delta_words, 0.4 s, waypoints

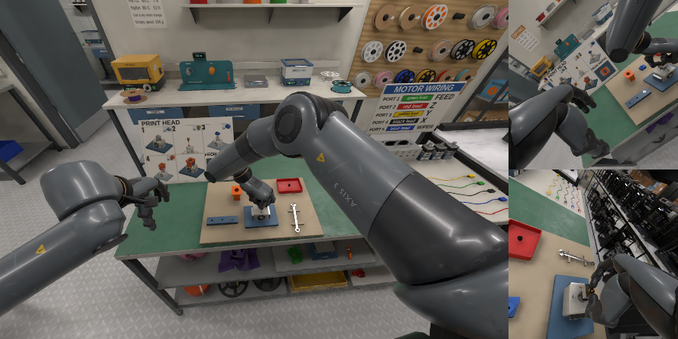R 25 564 451, 0 100 0, 90 0 -43, 3, tips 17 31 108, 25 57 110, 6 45 64, -14 43 56. L -249 405 302, 0 100 0, 7 0 -100, 69, tips 17 -4 124, 27 -89 125, 6 -90 125, -13 -40 66. Camera 667, 0 66 75, 100 0 0

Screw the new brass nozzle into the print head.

R right 4 down 2 near 1 ccw 39 open 6t500498500i501508499m500499508r500498507 L right 0 close 1t500501500i500500500m500500500r500500500
